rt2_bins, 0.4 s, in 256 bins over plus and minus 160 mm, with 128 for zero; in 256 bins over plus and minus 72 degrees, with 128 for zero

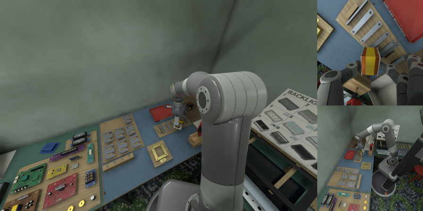R 544 123 108, -1 -14 -99, 99 -16 1, 40, tips 0 -33 175, 30 99 175, 0 30 177, -30 99 175. Base. Camera 22 173 734, 72 14 -68, 20 -98 0

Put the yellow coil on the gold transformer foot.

0 51 166 131 128 128 93 213 128 128 128 128 128 128 128 128 128 128 128 128 128 128 128
